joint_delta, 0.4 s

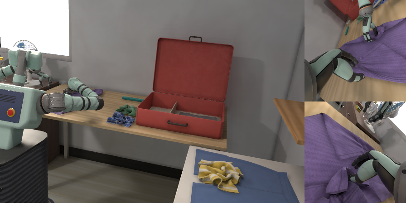R joints 85 48 -48 101 95 -82 35, 594 -41 34, 0 0 -100, 58 82 0, 26, tips 13 19 104, 18 58 106, 4 58 105. L joints 91 65 -42 96 119 -89 22, 616 158 132, 0 0 -100, -59 81 0, 33, tips 13 -17 105, 18 -62 106, 3 -62 105. Torso joints 87. Base. Camera -1209 -1099 748, 93 21 -31, 24 -97 8

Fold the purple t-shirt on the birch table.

R524516506505535481511503t500499500i500502500m500501500 L500500500500500500500499t500500500i500500500m500500500 B500500500
